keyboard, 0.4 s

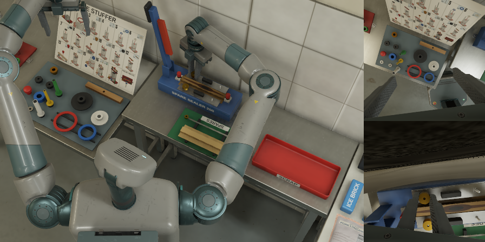R 25 1543 1204, -4 100 2, 70 4 -72, 24. L -417 1255 1167, 0 100 0, 100 0 0, 128. Base. Camera 2447, -1 85 53, 100 2 0

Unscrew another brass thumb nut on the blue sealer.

R> i2 q47 l1 x8
